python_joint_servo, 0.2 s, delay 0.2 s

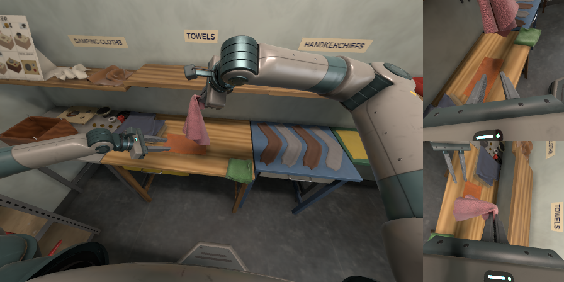R joints 95 18 -77 121 58 -83 4, 598 89 1207, 61 40 -69, 75 -2 66, 4. L joints 56 77 -78 126 62 -27 -8, 559 274 967, 55 -55 -63, -82 -52 -25, 39. Torso joints 763. Base. Camera 134 9 1487, 67 7 -74, 10 -100 0
right.servo_j([1.652, 0.318, -1.338, 2.105, 1.007, -1.455, 0.076])
right.gripper.move(0.004)
left.servo_j([0.980, 1.336, -1.353, 2.201, 1.090, -0.478, -0.131])
left.gripper.move(0.039)
torso.move(0.763)
base.move(0.000, 0.000, 0.000)

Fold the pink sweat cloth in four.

right.servo_j([1.704, 0.202, -1.357, 1.974, 1.158, -1.640, 0.207])
right.gripper.move(0.001)
left.servo_j([0.980, 1.336, -1.353, 2.201, 1.089, -0.479, -0.130])
